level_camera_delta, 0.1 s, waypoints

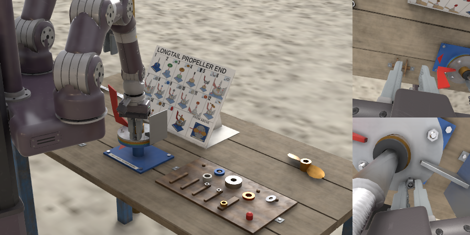R -136 838 1670, 1 100 0, 98 -1 -21, 13. L -243 638 1973, 0 100 0, 71 0 -71, 30. Base. Camera 945, 0 42 91, 100 0 0

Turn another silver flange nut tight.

R496500504500581501487 L500500500501500500500 B500499500
